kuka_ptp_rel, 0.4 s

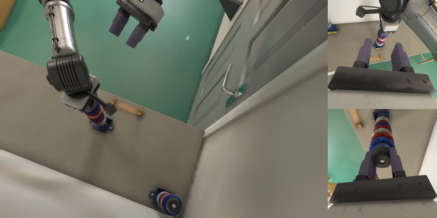R joints -18 6 -24 118 -2 -99 131, 245 -123 262, -1 0 -100, 96 -30 -1, 31. L joints -37 19 -64 141 131 53 27, 128 -20 446, 70 -45 -55, -54 -84 0, 43. Torso joints 701. Base. Camera 459 55 841, -36 9 -93, -9 99 13

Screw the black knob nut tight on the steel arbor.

R: PTP_REL {A1 -4.36, A2 -12.75, A3 10.01, A4 0.19, A5 -9.23, A6 2.63, A7 28.34}
R: GRIP(42.5)
L: PTP_REL {A1 -0.02, A2 -0.10, A3 -0.07, A4 -0.03, A5 -0.05, A6 0.02, A7 -0.04}
